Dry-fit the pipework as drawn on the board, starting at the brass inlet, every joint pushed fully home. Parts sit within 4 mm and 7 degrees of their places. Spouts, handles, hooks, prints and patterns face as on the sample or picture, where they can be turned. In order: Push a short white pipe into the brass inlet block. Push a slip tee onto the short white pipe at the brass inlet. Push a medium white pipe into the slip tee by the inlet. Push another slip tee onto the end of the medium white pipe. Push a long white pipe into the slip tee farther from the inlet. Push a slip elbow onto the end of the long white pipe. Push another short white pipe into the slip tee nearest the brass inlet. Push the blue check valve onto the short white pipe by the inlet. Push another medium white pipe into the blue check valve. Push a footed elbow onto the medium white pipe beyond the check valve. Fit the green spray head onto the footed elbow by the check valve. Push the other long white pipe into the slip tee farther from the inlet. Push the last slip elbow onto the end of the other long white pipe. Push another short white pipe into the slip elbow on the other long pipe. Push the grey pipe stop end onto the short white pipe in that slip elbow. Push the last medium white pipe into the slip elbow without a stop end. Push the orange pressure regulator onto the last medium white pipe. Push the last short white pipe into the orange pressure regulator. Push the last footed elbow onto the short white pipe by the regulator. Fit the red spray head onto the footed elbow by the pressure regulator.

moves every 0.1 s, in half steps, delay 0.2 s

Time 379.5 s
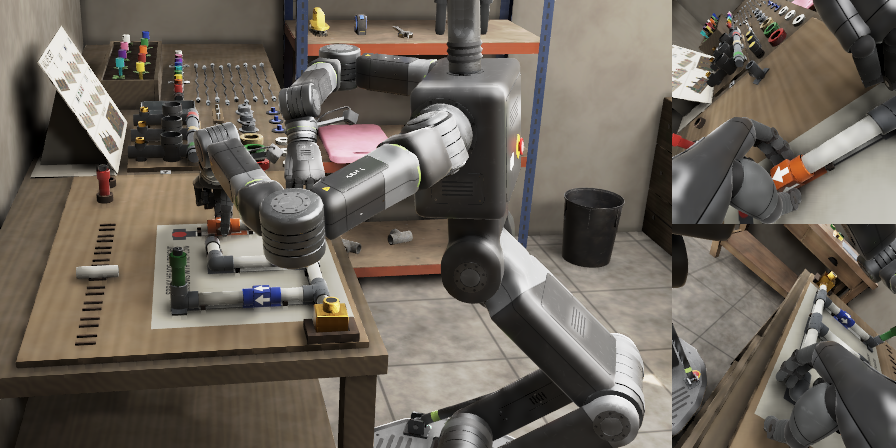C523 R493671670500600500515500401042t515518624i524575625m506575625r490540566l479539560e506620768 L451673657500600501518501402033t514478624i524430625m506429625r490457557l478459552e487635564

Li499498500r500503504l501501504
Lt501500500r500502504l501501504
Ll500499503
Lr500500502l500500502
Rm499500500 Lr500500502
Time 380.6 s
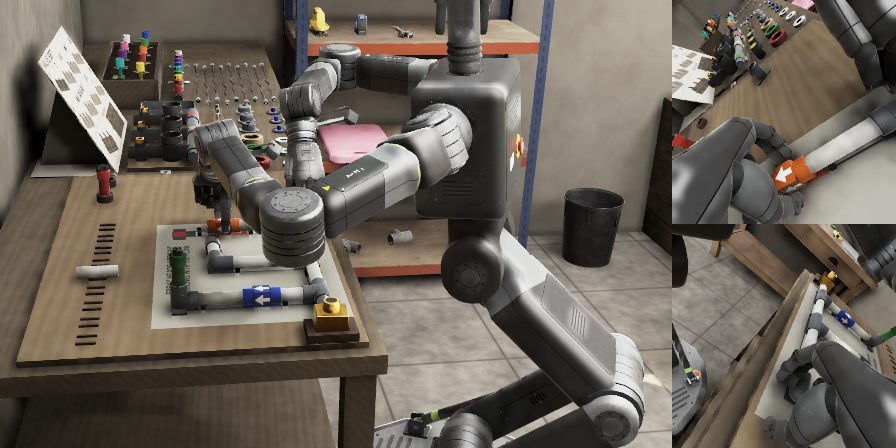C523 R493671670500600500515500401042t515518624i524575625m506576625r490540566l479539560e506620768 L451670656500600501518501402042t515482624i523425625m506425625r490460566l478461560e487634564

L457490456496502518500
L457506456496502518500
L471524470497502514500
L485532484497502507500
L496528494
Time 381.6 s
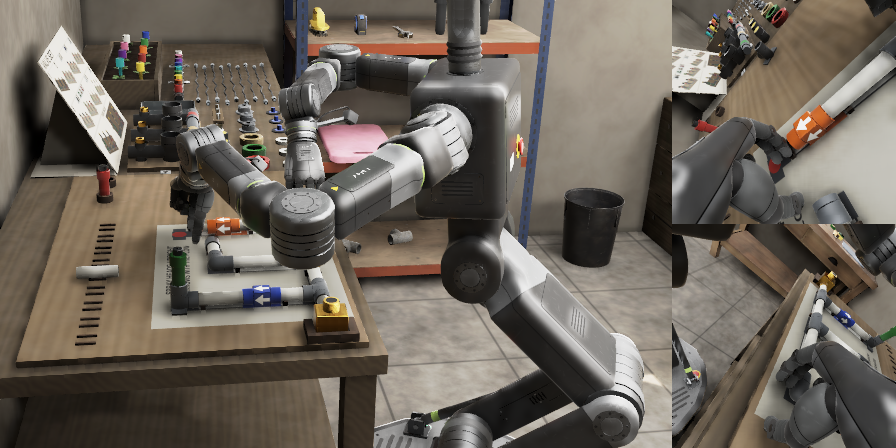C523 R493671670500600500515500401042t515518624i524575625m506575625r490540566l479539560e506620768 L439672645485599498515500401042t515482624i523425625m506425625r490460566l478461560e491633560

hold
L507496503
R499498502 L511498504501500503500
R489498500 L520498503
R479498499 L526500503
R479498499m499500500 L526500503
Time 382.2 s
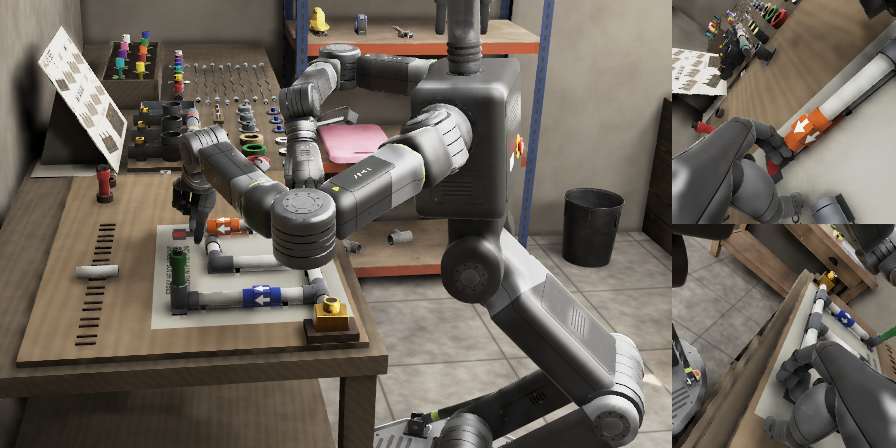C523 R493671670500600500515500401042t515518624i524575625m506575625r490540566l479539560e506620768 L440672646484599498515501401042t515482624i523425625m506425625r490460566l478461560e492633559

L522504504i502500501
R487498501m498501501 L521504506499504497500i504500501
R487498501 L521504506i505500501e501492496
R485498499m496501501 L523504507i506500500
L524504505i506501500
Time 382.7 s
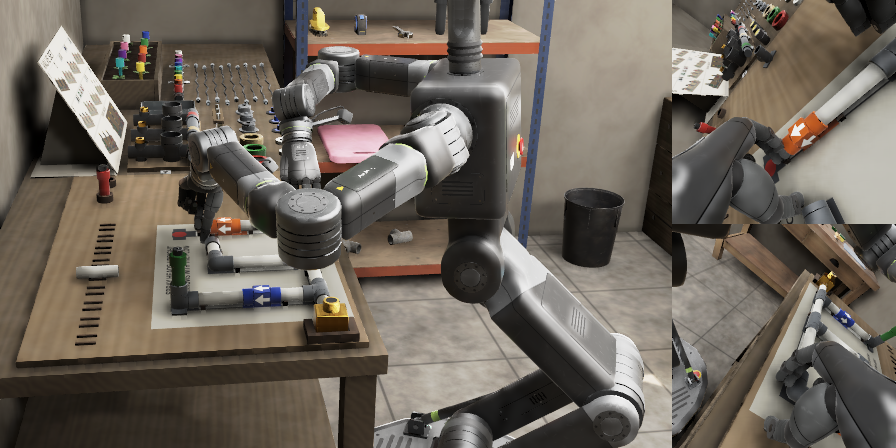C523 R491671669501600500517500401042t515518624i524575625m509575625r490540566l479539560e506621767 L442671646483599498517501402042t515482624i520424626m506425625r490460566l478461560e493632558

Rm494502500 L526504505i507501500
L526504505
Rm494502501 L525504507i508501500
Rm494502501 L525506507
L527506508i508500500
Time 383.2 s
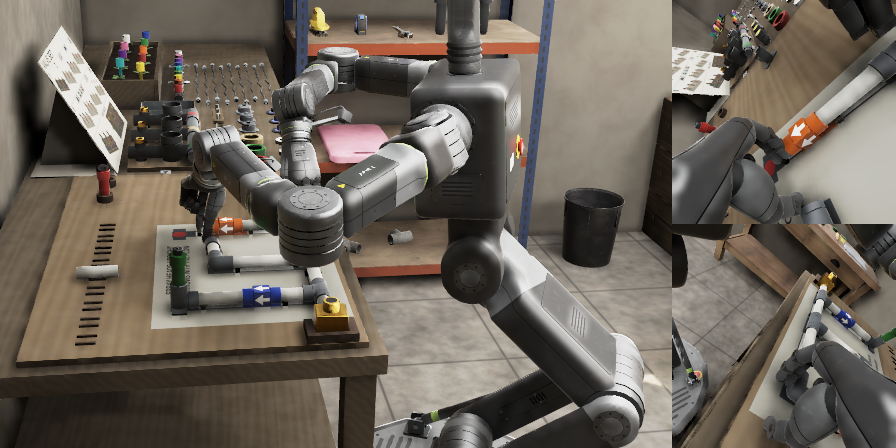C523 R491671669501600500517500401042t515518624i524575625m509574625r490540566l479539560e505621767 L443671645483598498518502402042t515482624i520425625m506425625r490460566l478461560e494631557

L527506508
Rm494503501 L527506508
Rm493503501 L527508508i508498500
R485498499
Rm493503501 L529510509i509498500
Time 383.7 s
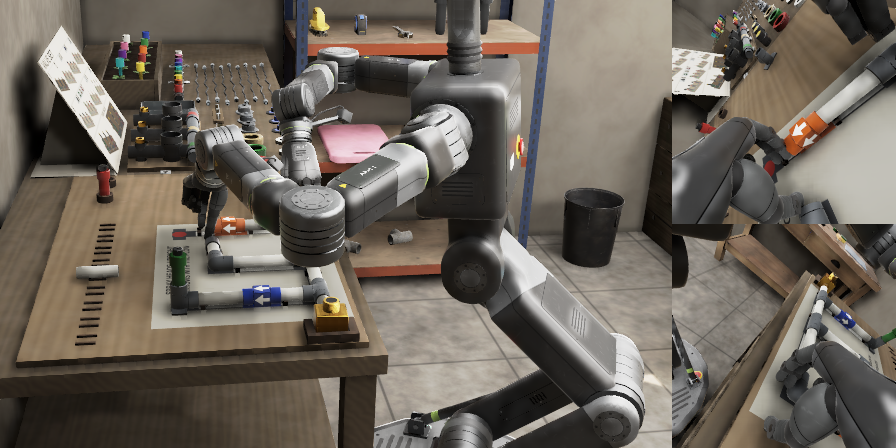C523 R491671669502600500517500402042t515518624i524575625m508574625r490540566l479539560e505621767 L444670645482598499519502402041t515482624i522427625m506425625r490460566l478461560e495631556

R479498499m493504501 L533510508
R473498498 L537512510i510497500
R473500498
Rm493505501 L530514511
R474500501
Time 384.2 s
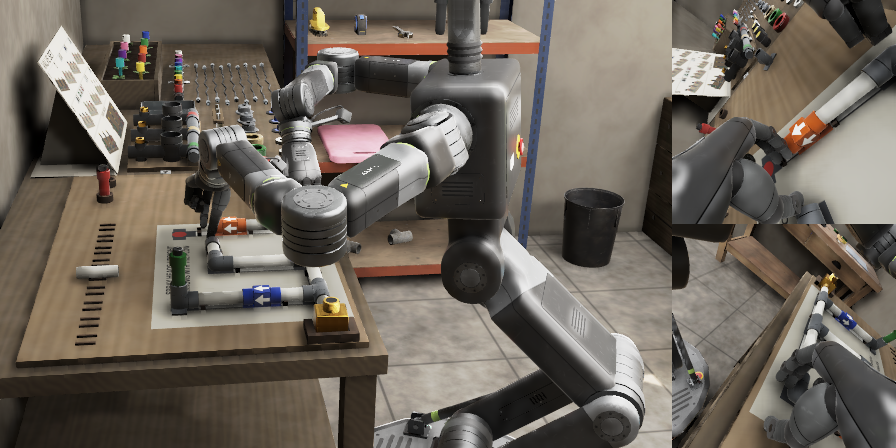C523 R491671669502600500518500402041t515518624i524575625m507573625r490540566l479539560e505622766 L445670645481598499519502402040t515481624i523427625m506425625r490460566l478461560e495630556

R476500502m492506502 L528514510i510495500
R488500504 L516514508
R502502507m492507502e507488511 L502514505
R512502507e508486514 L490514503i510494501
R521502508 L485512501i508493501
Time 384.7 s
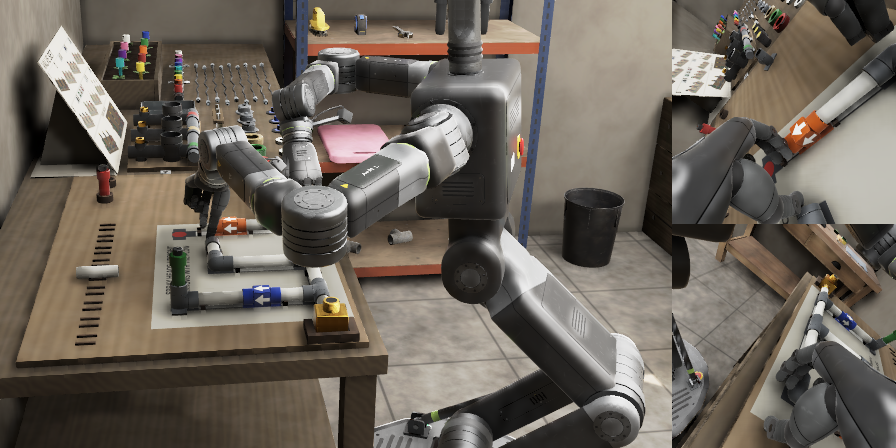C523 R492671669501600500518500402042t515518624i524575625m505574625r490540566l479539560e505622767 L445670645482598499518503402040t515481624i525427625m506425625r490460566l478461560e495631556

R519500505m498505501 L485510501
R514498503m503500500 L492506504i503493501
Rm506496499 Li501495500
Rm506495499 L503498503i498498500
Li497499500
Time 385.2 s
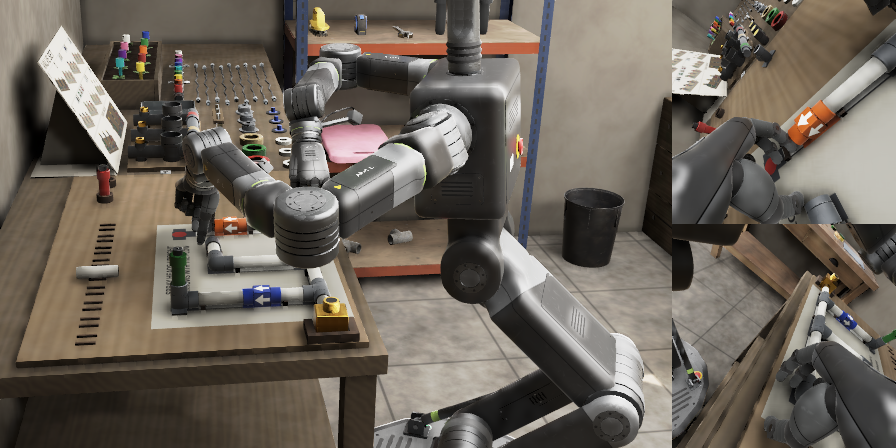C523 R495671670500600500515500401044t515518624i524575625m501580626r490540566l479539560e507620769 L441672645484599499515501401043t515481624i533422626m506425625r490460566l478461560e493632558

R504498500 Li496500500
Li495503500
Li494504500
hold
L502494501t500506500i498496499m500494500
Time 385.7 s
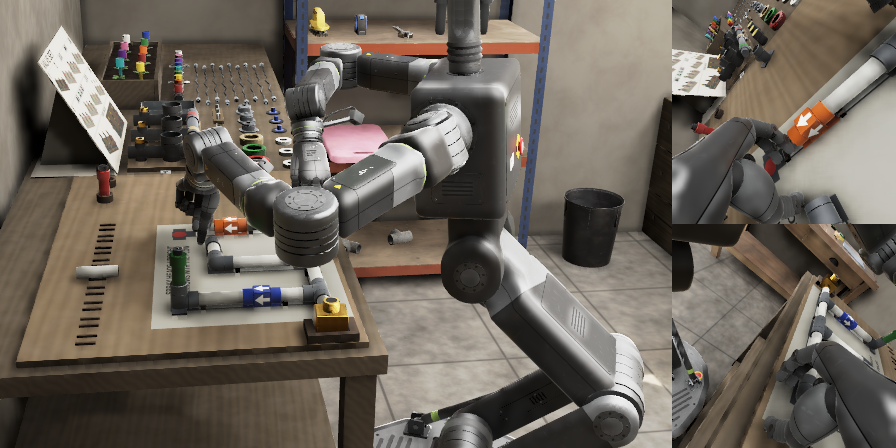C523 R496671670500600500515500401042t515518624i524575625m506576626r490540566l479539560e507620769 L441672645484599498515501401043t515482624i527422626m506425625r490460566l478461560e492632558

L502486501t500507500
L494476493i500495500
L479466482501500498500
L460464464500500496500
L440474443500500494500
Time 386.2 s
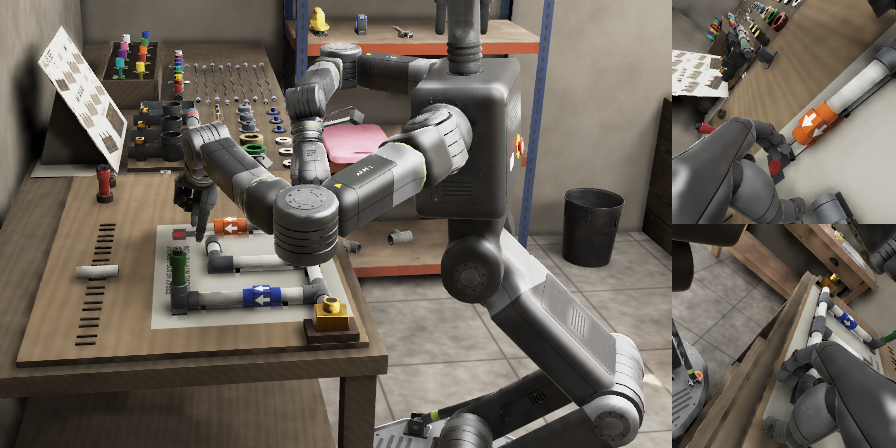C523 R496671670500600500515500401042t515518624i524575625m506576626r490540566l479539560e507620769 L440669644484599498515501401054t515488624i524419625m506419625r490460566l478461560e492631558

L426484430501500492500
L418490422501500492500
L416494422501500492500
L416496422501500492500
L416500422499500491500
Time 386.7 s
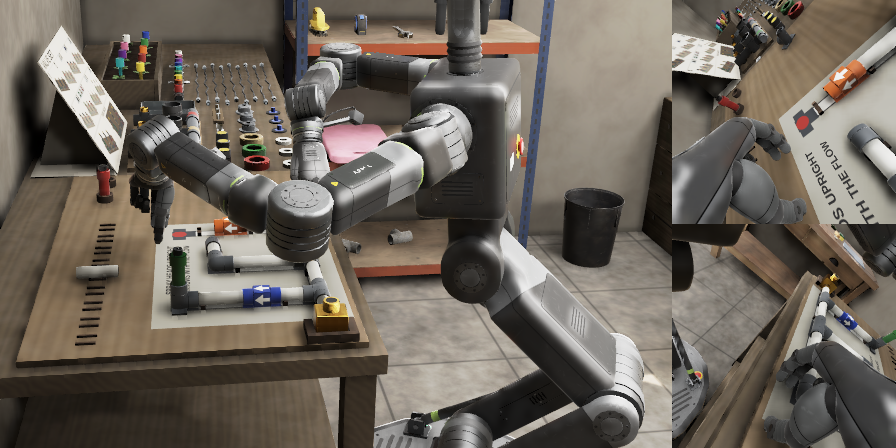C523 R496671670500600500515500401042t515518624i524575625m506576626r490540566l479539560e507620769 L422664628491600499515501401055t515488624i524418626m506419625r490460566l478461560e490630561

L418500422498500493500
L427502432498500493500
L440506443500498496500
L459508461499498497500
L477506476498500499500
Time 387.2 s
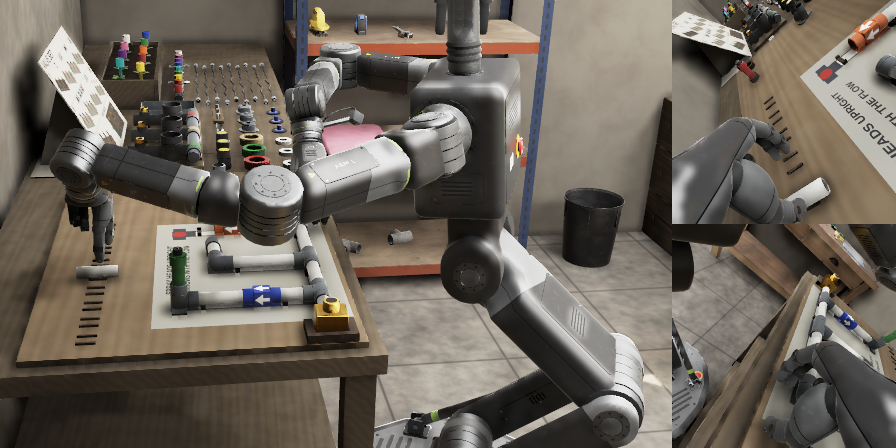C523 R496671670500600500515500401042t515518624i524575625m506576626r490540566l479539560e507620769 L401665609499600501514501401055t515488624i524418626m506419625r490460566l478461560e478630573

L492504488498500499500
hold
hold
hold
L502504501t500493500i500506500m500506500
L504512501497500501500t500488500i500511500m500511500
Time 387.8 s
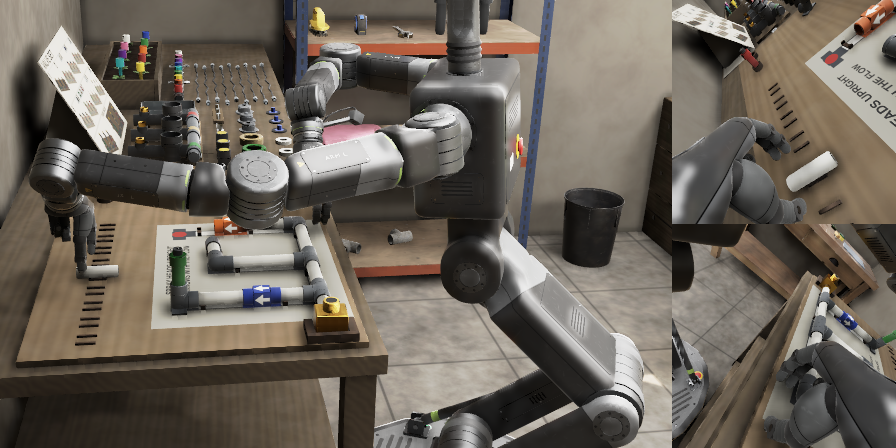C523 R496671670500600500515500401042t515518624i524575625m506576626r490540566l479539560e507620769 L397667604500600500515500401055t515488624i524418626m506419625r490460566l478461560e472627582

L504522501t500488500i500512500m500512500
L504526501t500489500i500513500m500512500
L504522501t500490500i500506500m500510500
L504512501t500492500i500507500m500505500
L504504501t500497500m500504500
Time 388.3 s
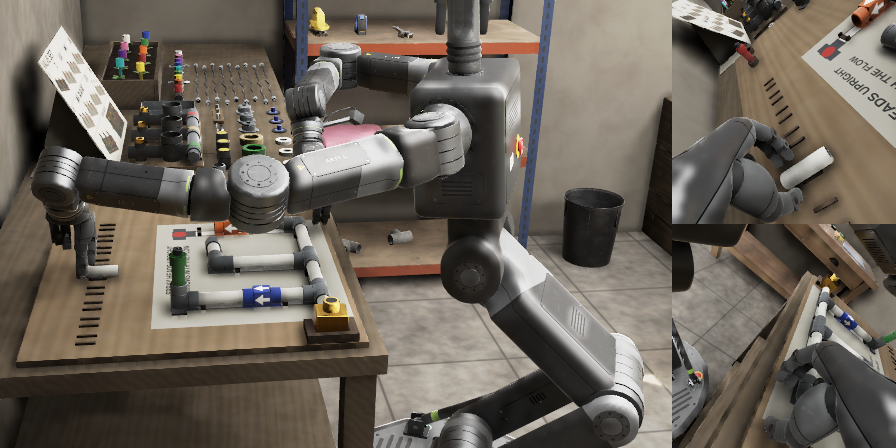C523 R496671670500600500515500401042t515518624i524575625m506576626r490540566l479539560e507620769 L397672604500600499515499401029t515476624i524431626m506431625r490460566l478461560e473629582

Lt500501500i500502500m500501500
Lt501494498i499504498m500504498r500500499l501500499
Lt501490497i499506498m500506498r500499498l501499498
Lt501489497
Lm500506498r500499498l500499498
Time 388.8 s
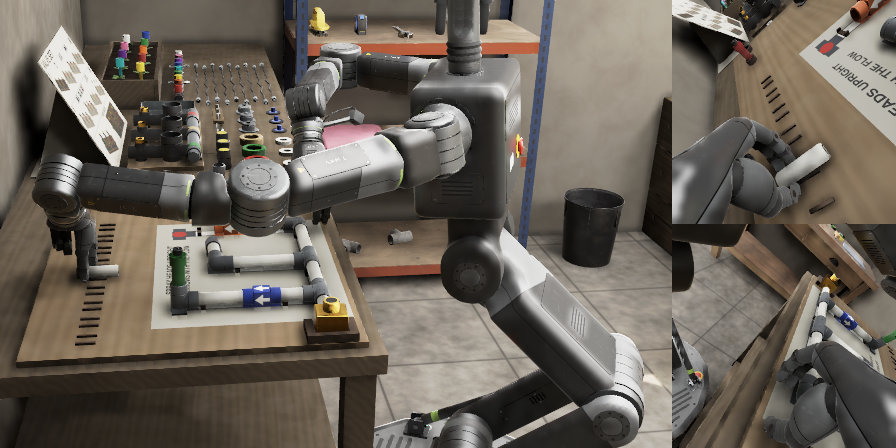C523 R496671670500600500515500401042t515518624i524575625m506576626r490540566l479539560e507620769 L397673604500600499515499401018t515471624i524437626m506438625r490460566l479461559e473630582

Lt500489497i499507498m500507497r500500498l500500498
Lt501488497r500500498
L502490501t501487496i499508498m500508497r500500498
L505482504t501485496l500500499
L513466516t501484495i499508498m499509497r500499498l500499499e510488480
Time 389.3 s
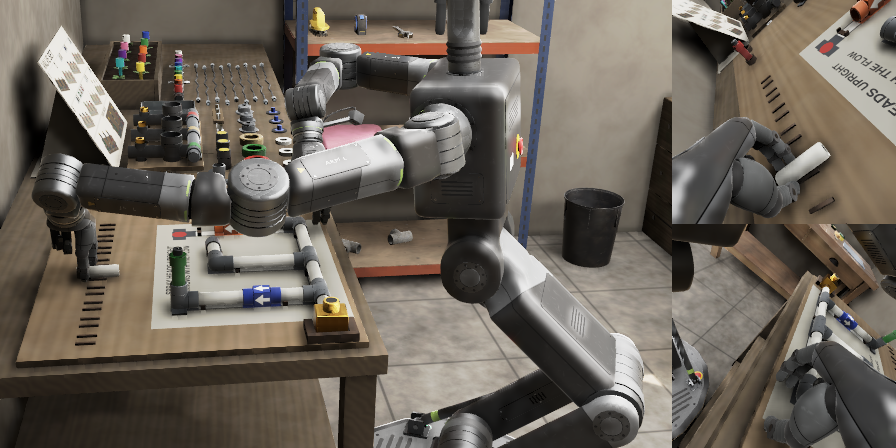C523 R496671670500600500515500401042t515518624i524575625m506576626r490540566l479539560e507620769 L397673604500600499515499401016t515469624i524437625m506438625r490459562l479460556e473630582

L524456532t501483495l500499498
L542458560t501482494i498509497m499509496r500499498
L558470586501500503500t501481494m500510496r500499498l500500498
R501498503 L568484598t502480493m500510495r500499498l500499498
L569492601t501482494i499509497m499509496r500499498
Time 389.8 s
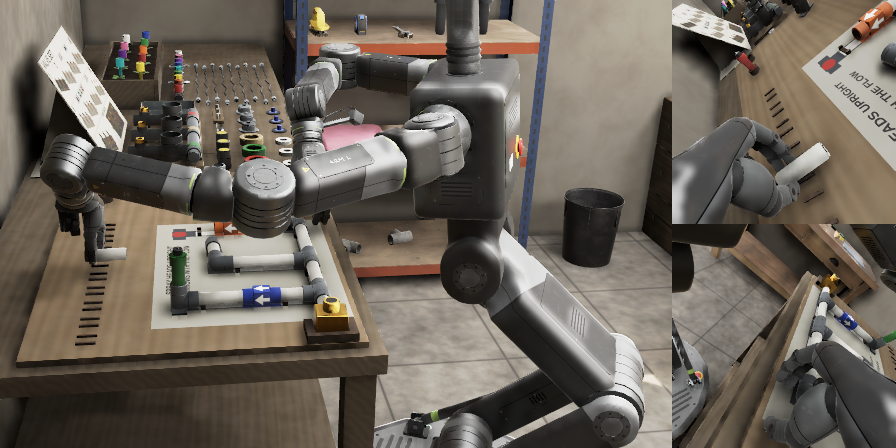C523 R496671670500600500515500401042t515518624i524575625m506576626r490540566l479539560e507620769 L401666610500600499515499401015t515469624i524438625m506439625r490458560l478459554e476629576

L570496603t501483494i499508497m499509496r500499498l500499498e514506484
L570500603499500502500t501484495i499508498
L570502599m500508497
L566506593502500501500t501482494m500509496r499500499
L554514578502500501500
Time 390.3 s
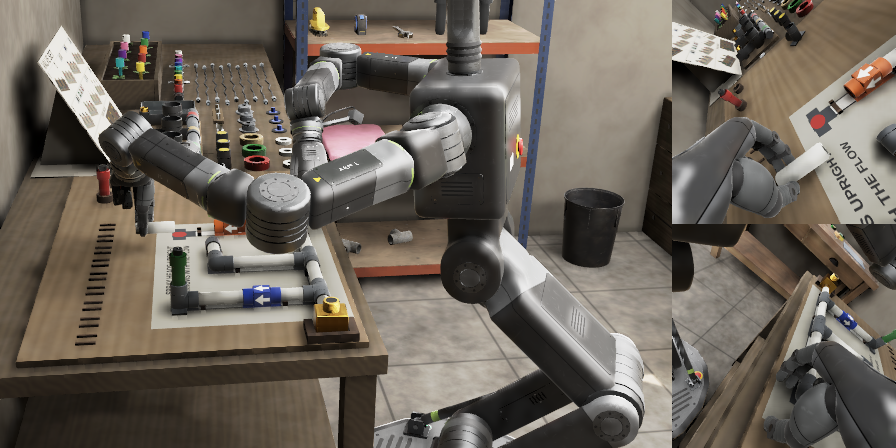C523 R496671670500600500515500401042t515518624i524575625m506576626r490540566l479539560e507620769 L418665636498600498515499401015t515469624i523438625m506439625r490457557l478458551e482631569

L542520560t501485495i499507497m499508496
L525520535t501486496i499507498m499508497
L512516515t501487496i499506498m499507497
Lt501483495i499507498m500508497
hold
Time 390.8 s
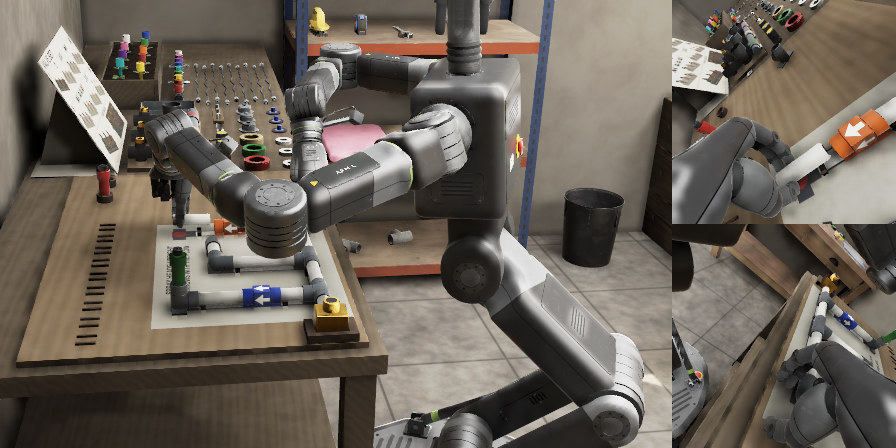C523 R496671670500600500515500401042t515518624i524575625m506576626r490540566l479539560e507620769 L430669653497600499515499401015t515469624i523438625m506439625r489457556l478458551e481634571

Lt501484495
Lt501485495
L502498501t501486496i499507498
R502498501 L502502501500502500500t501487496i499506498m499508497
R498498499 L504506501501506498500
R496498500 L503506503501506498500m499507497
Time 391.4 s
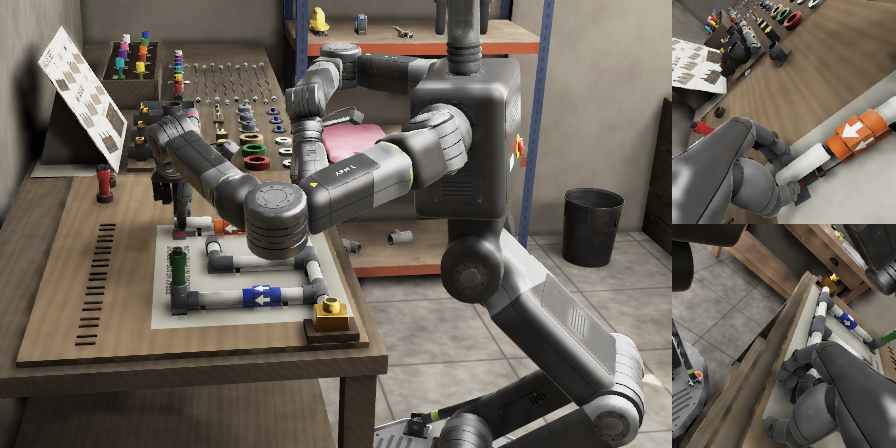C523 R496671670500600500515500401042t515518624i524575625m506576626r490540566l479539560e507620769 L431670654497600499515499401015t515469624i524438626m507439625r489457556l478458551e481635571

R493498502 L503506503501504498500
R491498501 L504504501500504500500
R492498499 Lt501485496i499507498m500508497
R494498498 L506498500
R496496499 L510498502t501484495m500508496
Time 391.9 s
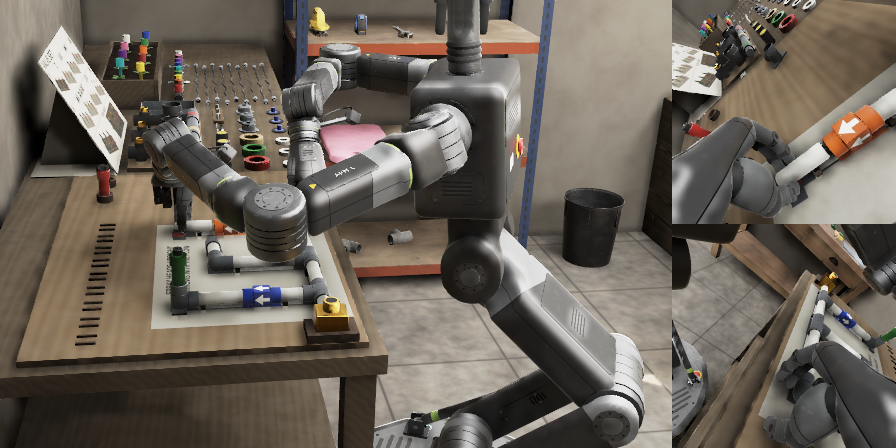C523 R494671670500600500515500401042t515518624i524575625m506576626r490540566l479539560e507620769 L431672654498600500511500401016t515469624i523438625m506439625r489457556l478458551e481636572

R496496500 L512498502498498499500t501485495
R496498500 L513498505498496499500t500487496i500506498m499508497
R496498500 L513498505m499507497
R496498500 L514498503501498498500t502486496e505494493
R496498500 L514498503t503485496m500508497
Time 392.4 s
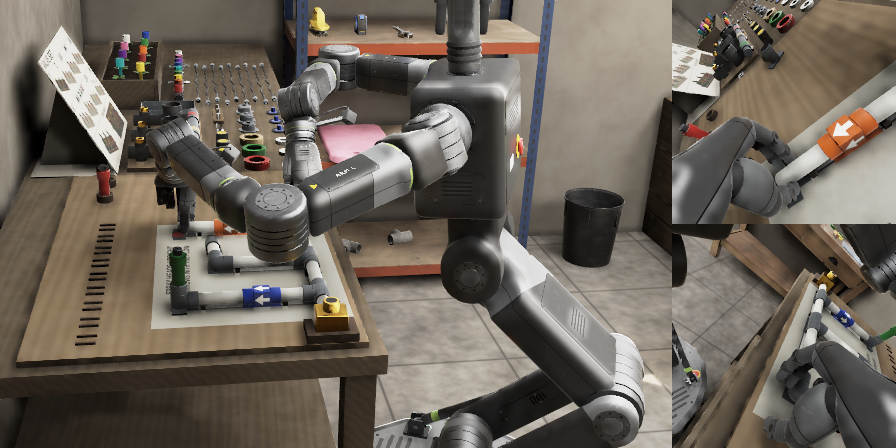C523 R492671670500600500515500401042t515518624i524575625m507575626r490540566l479539560e506620768 L432672654498600499512499401016t514469624i524438625m506439625r489457556l478458551e481636571

Li499506498
R503498503 L506500502
R507498503 L502498501500502500500t505485496
R507498503 L502498501t505486496
R506498502500500500500m499500499 Lt504487497
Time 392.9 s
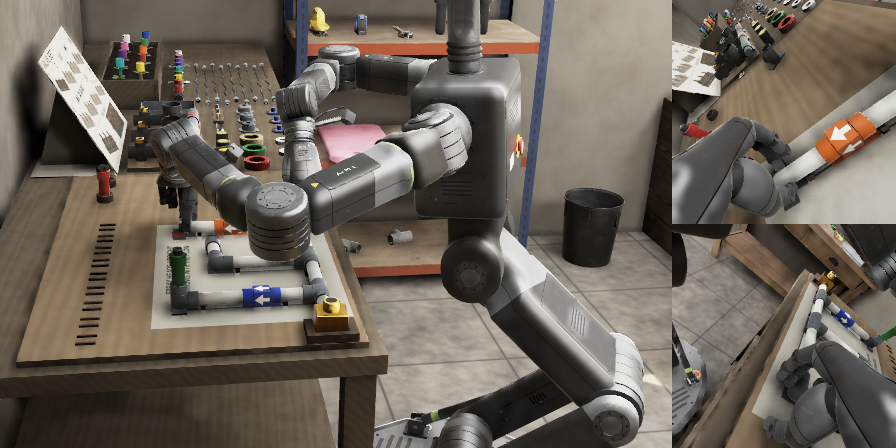C523 R492671670500600500515500401042t515518624i524575625m507575625r490540566l479539560e506621768 L433672654499600499513499401016t513469624i524438625m506439625r489457556l478458551e482635571

Li499505499m500507497
R502498501 Lt504488497
Lt503491497i499504499m500505498
Lt501497499i500501499m500502499
Rm500500501 Lt500501500i500500499m500499500
Lt500501500i500499500
Lt500502500i500498500m500498500
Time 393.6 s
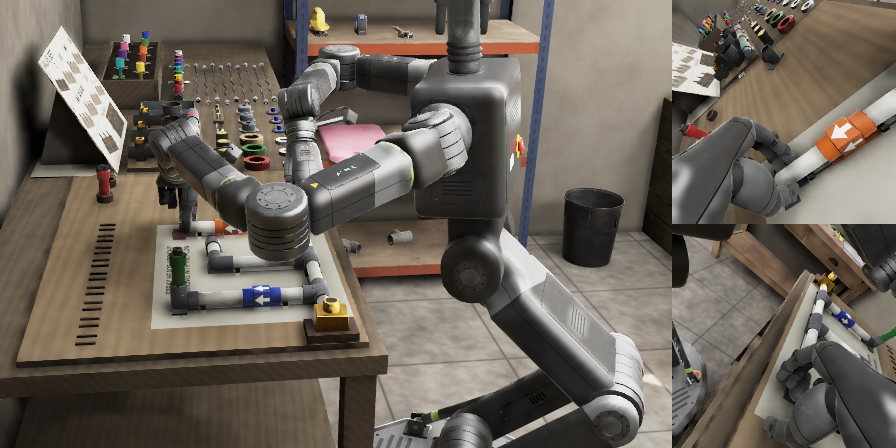C523 R493671670500600500515500401042t515518624i524575625m506575625r490540566l479539560e506620768 L433672654499600499512500401017t514470624i524438625m506438625r489457556l478458551e482635571

Lt500502500i500497500m500497500
Lt500505500i500494500m500493500r500501501l500501501
Lt501510500i500489500m500489500r500500503l500500503
Lm500490500r500501504l500501504
Lt501505500r501503504l501503504
Lr501503504l501502505
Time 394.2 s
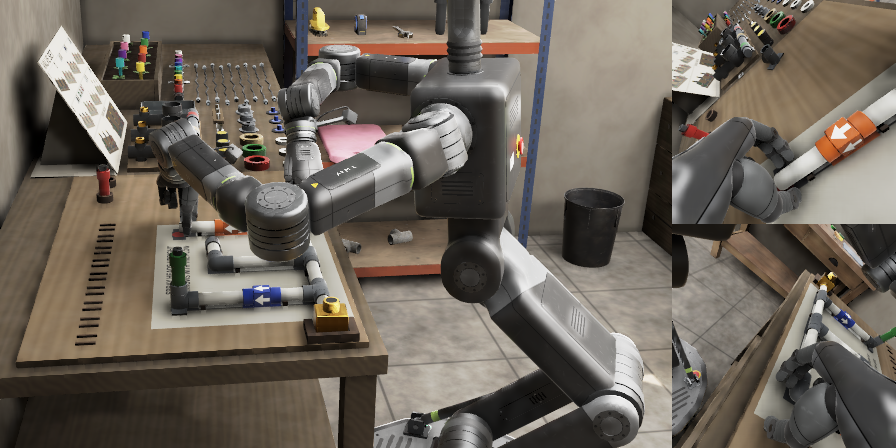C523 R493671670500600500515500401042t515518624i524575625m506575625r490540566l479539560e506620768 L433672654499600499512500401035t514479624i524428625m506428626r490458558l478459553e482635571

Lr500502504
Rm501500500
Lr500500502l501500502
hold
L502492501r500499501
L502488501r500499501
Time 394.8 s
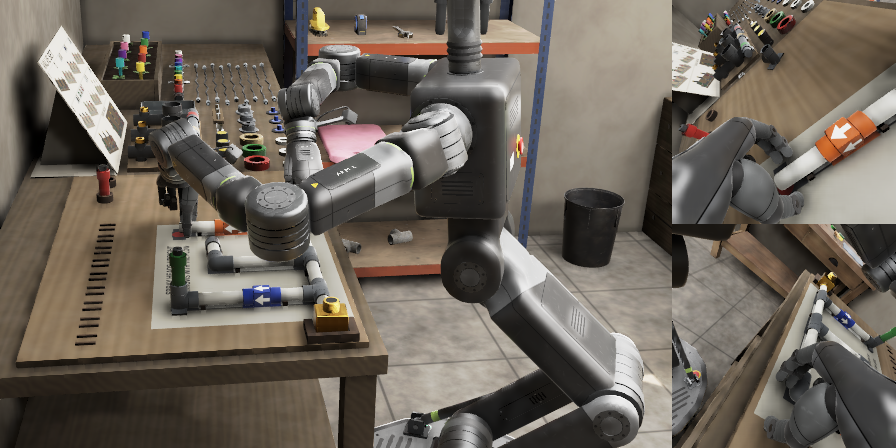C523 R493671670500600500515500401042t515518624i524575625m507575625r490540566l479539560e506620768 L433672654499600499512500401042t515482624i524425625m506424626r490461564l478461559e482635571

Rm499500500 L499478497501500498500r500499501
L492470493500500494500
L480474484502498488500
L471484474503498480500
L469496469505498476500
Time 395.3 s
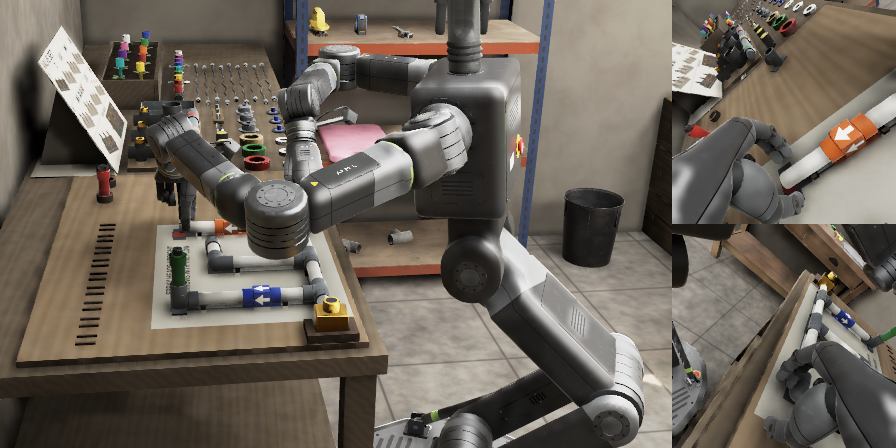C523 R493671670500600500515500401042t515518624i524575625m506575625r490540566l479539560e506620768 L433669653501600500512499401042t515482624i524425625m506424626r490460566l479461560e481634571

L469502469504496478500
L477514476502496484500
L488522487502498490500
Rm501500500 L496520494
L500512500
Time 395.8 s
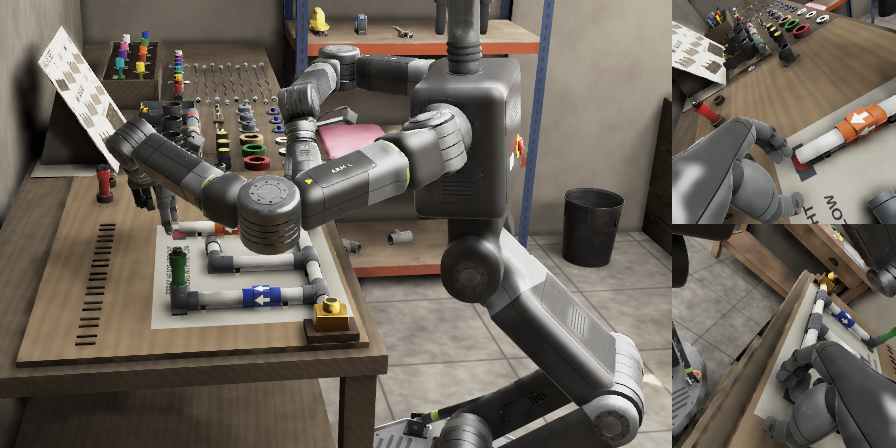C523 R493671670500600500515500401042t515518624i524575625m506575625r490540566l479539560e506620768 L425669646519598503515500401042t515482624i524425625m506424626r490460566l479461560e478635575

L502504501
hold
Rm499500500
hold
Le496508499
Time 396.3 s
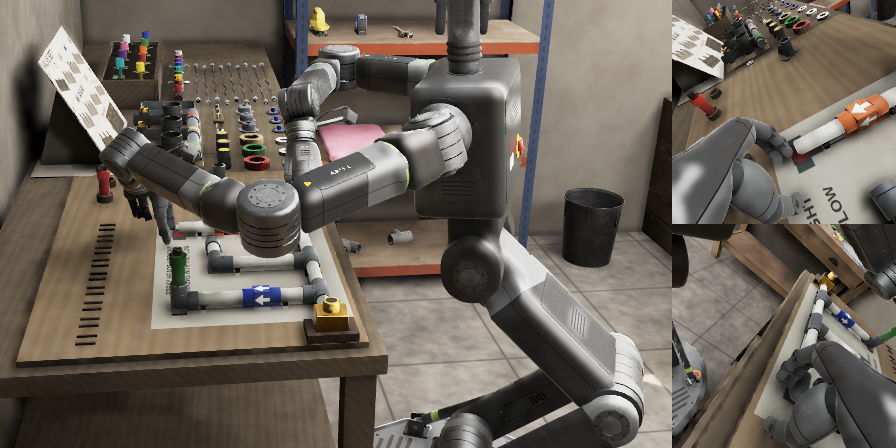C523 R493671670500600500515500401042t515518624i524575625m507575625r490540566l479539560e506620768 L425672645521598504515500401042t515482624i524425625m506424626r490460566l479461560e478636576

R502498501 L507498503
R497498501 L514498503498502499500
R487494500 L522494504
R481498499 L529498502
R482500497 L526500503500500500500
R485500499 L521502506
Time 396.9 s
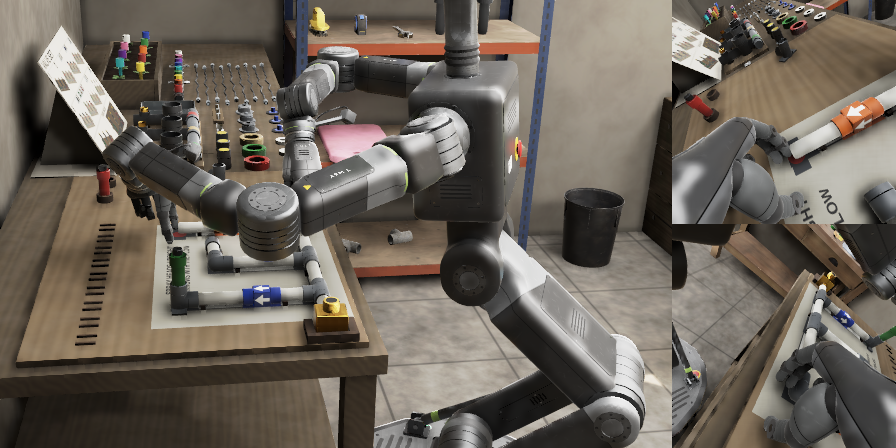C523 R492671670500600500516500401042t515518624i524575625m507575625r490540566l479539560e506621768 L426672646520598503515500401042t515482624i524425625m506424626r490460566l479461560e478637575

Rm498501500 L519504505i502500501
R487500501 L519504505i504500501
L521504506
R487500500m496502501 L522504504i505502500
L524504505i506502500
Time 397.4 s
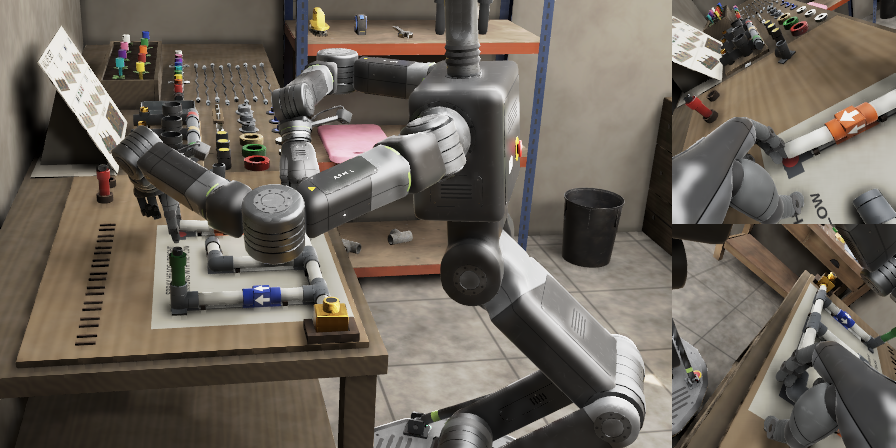C523 R491671669501600500517500401042t515518624i524575625m510575625r490540566l479539560e505622767 L429672646520598504517500401043t515482624i520423625m506424626r490460566l479461560e480637572

R487498500m495502501 L524506505i506503500
Rm494502501 L525506507
L525506507i507504500
Rm493502501 L526506505
L526506505i508504500
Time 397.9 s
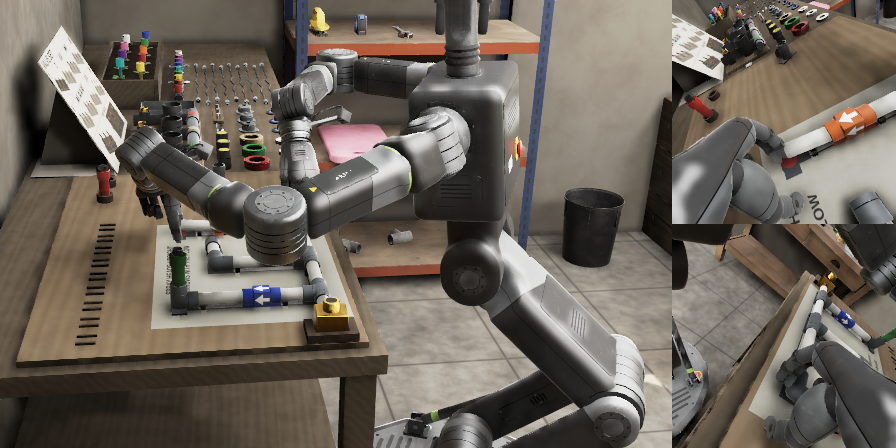C523 R491671669502600500518500402042t515518624i524575625m510575625r490540566l479539560e505622767 L430671646519598504518501402043t515482624i520423625m506424626r490460566l479461560e481637571

Rm493502501 L526506505i508504500
R484500498m493502501 L525508507i508504500
Rm492502501 L525508507i507503500
Rm492503501 L525508507i507502500
R483500500 L526506505i507500500
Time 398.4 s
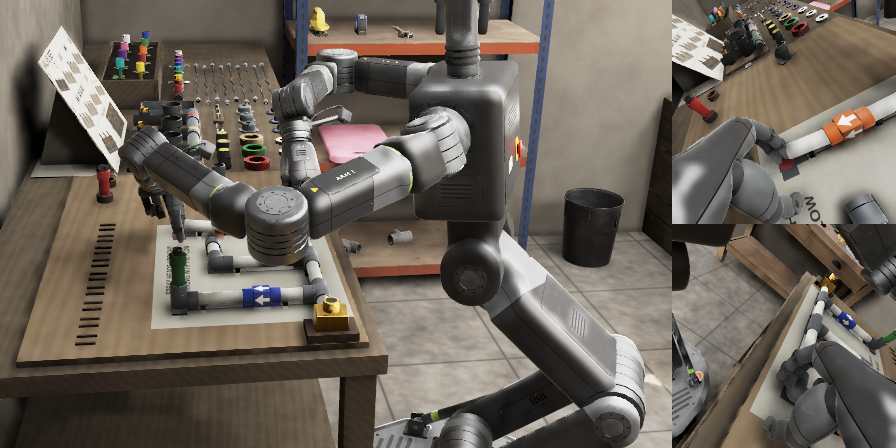C523 R491671669502600500518500402042t515518624i524575625m508574625r490540566l479539560e505622767 L431671646519598504519501402041t515482624i522426625m506424626r490460566l479461560e481637571

R481500499 L528506506
R477500500m493504501 L531508507i507499500
R473500498m493505501 L535510509
R470500500 Li508498501
Rm493506502 L533510508
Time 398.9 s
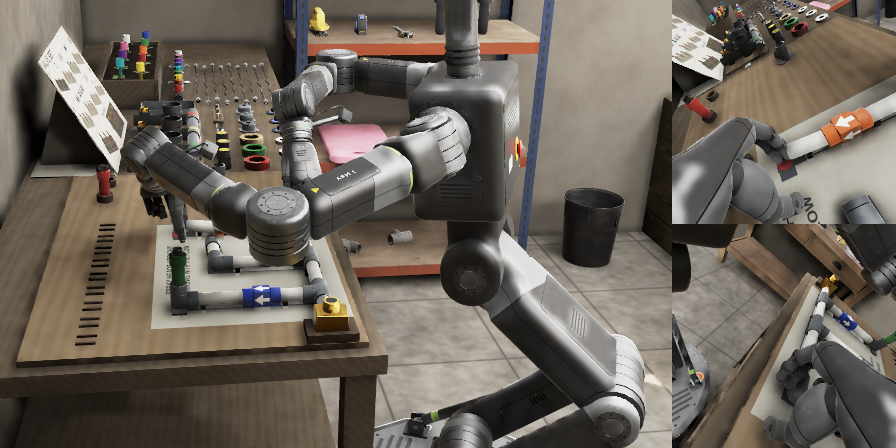C523 R492671669502600500519500402041t515518624i524575625m506573625r490540566l479539560e505622766 L432671646519598505519501402041t515482624i523427625m506424626r490460566l479461560e482637570

R502498501500500500500 L502498501500500500500i509499501m500501500
Rm492506502 Li510499500
hold
Rm496507501 Li504500500
Rm497507501 Li503500500
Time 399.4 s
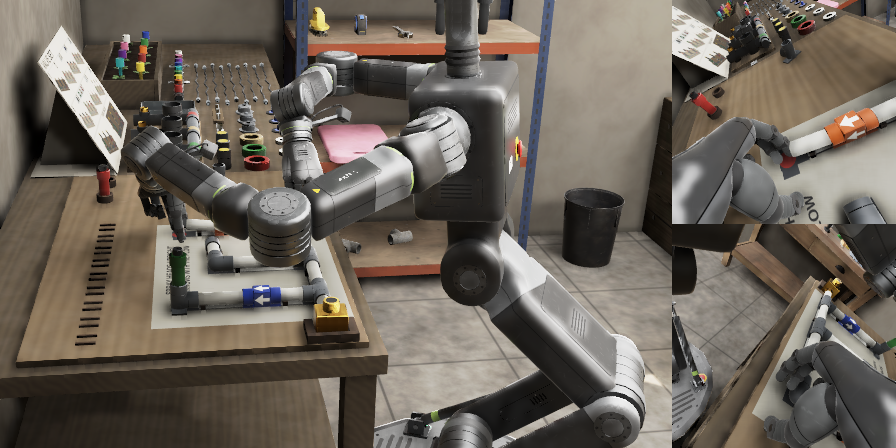C523 R493671669504600500521499402041t515518624i524575625m502574625r490540566l479539560e505623766 L431671646519598506523501403041t515482624i528425626m506425626r490460566l479461560e482637569

R496500500m498508501 L511500506i502500500
R502500501m499508502 L505500504
R510500502 L497500503i501499500
R520500503m500507502 L487500500i500499500
R526500505m501503500 L479500499
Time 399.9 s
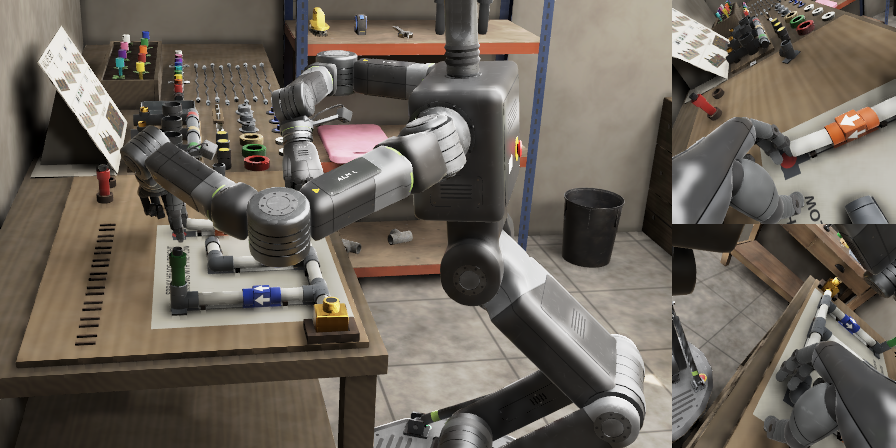C523 R493671669503600500520500402042t515518624i524575625m502575625r490540566l479539560e505623766 L430671646518598505522501402041t515482624i528425626m506425626r490460566l479461560e482637570

R524498505m504496499 L479498499i496500500
R518498503m504494498 L487498501i496500500
R510500502
R506500502
hold
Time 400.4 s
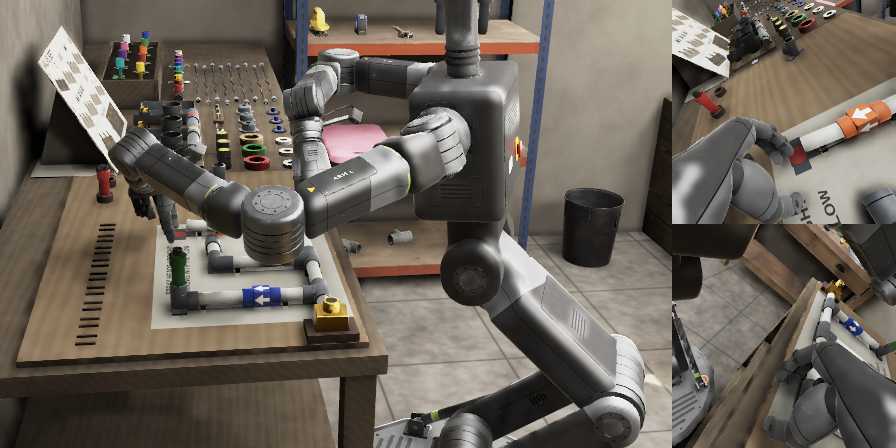C523 R498671670503600500519500402044t515518624i524575625m505578626r490540566l479539560e506623768 L426671645519598505520501402042t515482624i525424626m506425626r490460566l479461560e479637573

Rm500499500
L502496501
L502490501
L506484502
L514476503
L524472505
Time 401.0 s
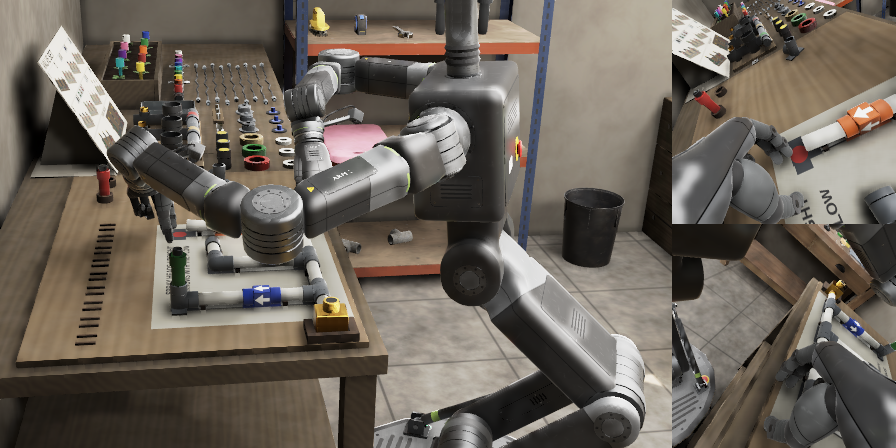C523 R498671670503600500519500402042t515518624i524575625m506575625r490540566l479539560e506623768 L426671645519598505520501402042t515482624i524424626m506425626r490460566l479461560e479637573

L535478504
L538488506
L530494505
L518498504
L507506503
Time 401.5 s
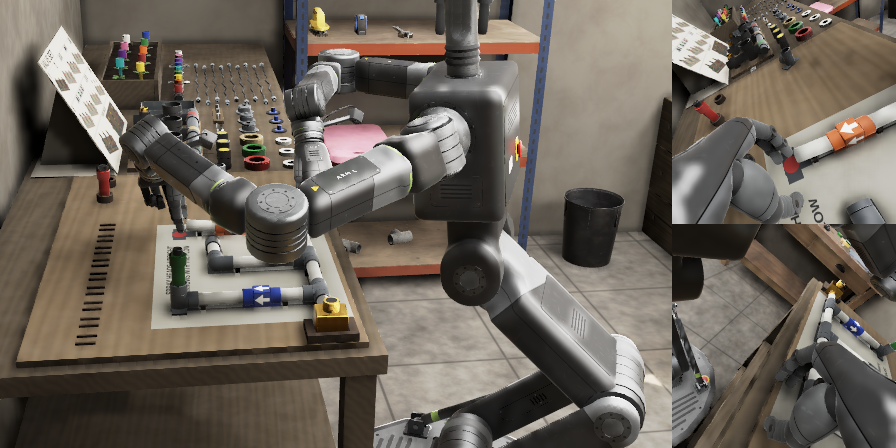C523 R498671670503600500519500402042t515518624i524575625m506575625r490540566l479539560e506623768 L432666646518598505520501402042t515482624i524424626m506425626r490460566l479461560e482636570

L503512503
L504512501
L504512501i499501500
hold
L502498501
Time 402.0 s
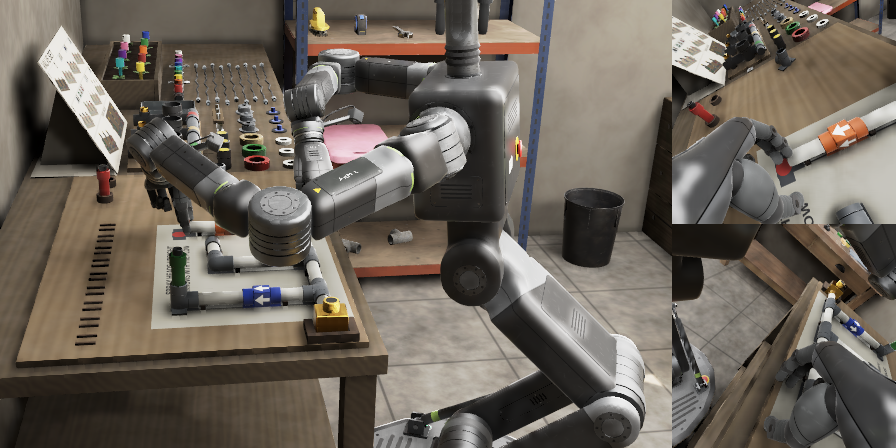C523 R498671670503600500519500402042t515518624i524575625m506575625r490540566l479539560e506623768 L434668646519598505520501402041t515482624i524425625m506425626r490460566l479461560e482636569

L502484501
L502476501
L503478503
hold
hold
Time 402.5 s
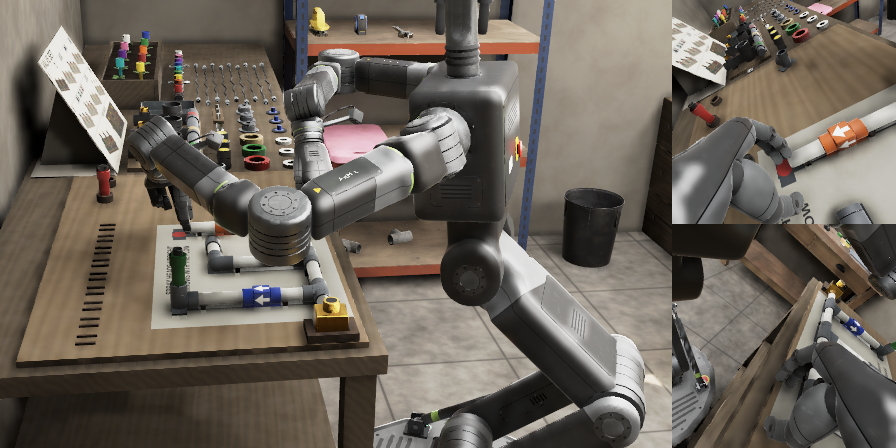C523 R498671670503600500519500402042t515518624i524575625m506575625r490540566l479539560e506623768 L434666646519598505520501402041t515482624i523425626m506425626r490460566l479461560e482636569

L502498501
hold
hold
L502498501
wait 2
R503492503 L501492503t500504500i500496500m500496500
R505484510 L498482506500496500500t500509500i500490500m500490500
R511474528e514482525 L494470515499488502500t500509500
R518466549 L488462526499480504500e491480507
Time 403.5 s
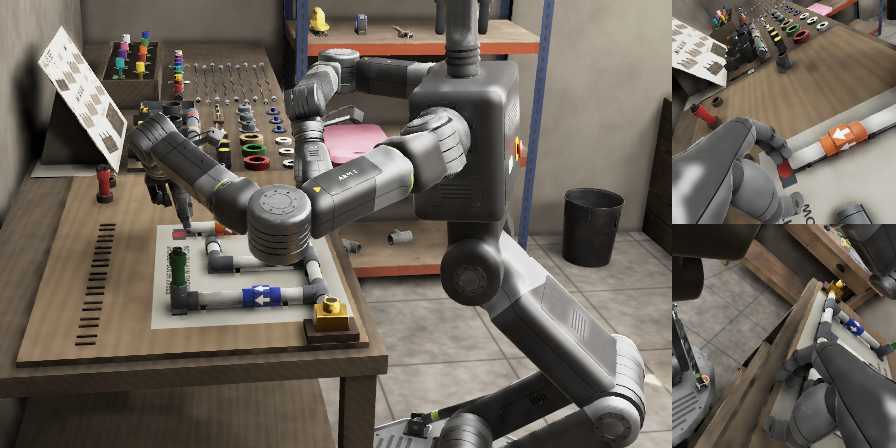C523 R498671670503600500519500402042t515518624i524575625m506575625r490540566l479539560e506622769 L434665646519598505520501402042t515482624i523425626m506424626r490460566l479461560e482636569

R525466576 L482464542499468504500
R531472595 L475474555499458504500
R535480607 L474486565498450506500
R535484611e590502585 L473490567498448506500
R535488611e598500579 L476494566498448506500
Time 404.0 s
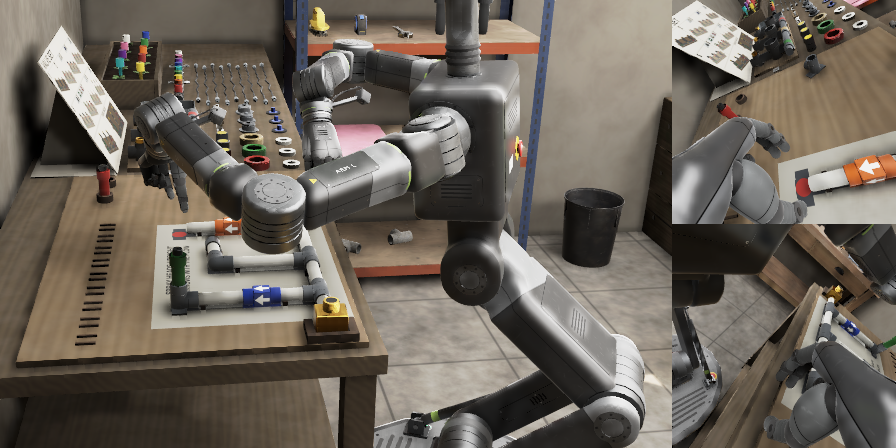C523 R502664684503600500519500402042t515518624i524575625m506575625r490540566l479539560e516619782 L429658654515599508541501409060t515491624i523416626m506415626r490460566l479461560e479632572

R535488611e606502571 L480496565497446503500
R537488614e615506564 L487498570495446502500
R537490614e617502552 L491496571496446505500
R535490611 L496498573496446505500
R534490604 L501498573497446503500
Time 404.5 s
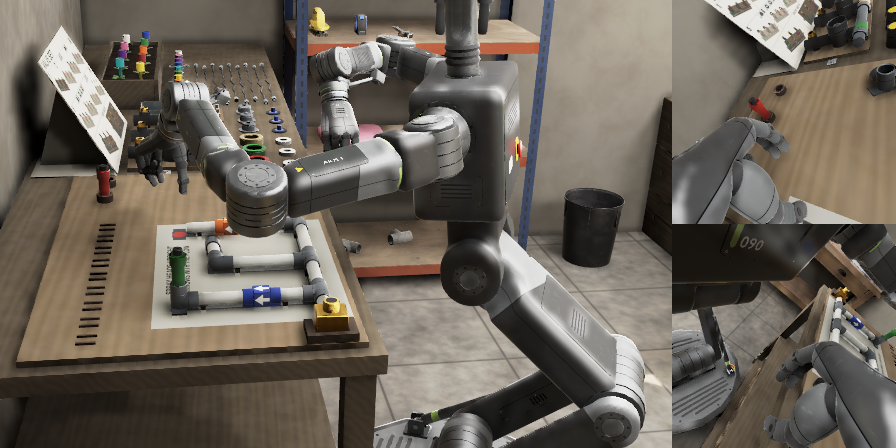C523 R511660713502600500519499402042t515518624i524575625m506575625r490540566l479539560e543620802 L423657672508599510578500438060t515491624i523416626m506415626r490460566l479461560e472630584

R529490590 L507498573495446502500
R522492572 L513498573495446502500
R515496546 L520498573496448500500e480482610
R507496526 L524498573496450500500e489480615
L528498573496450500500e498482621
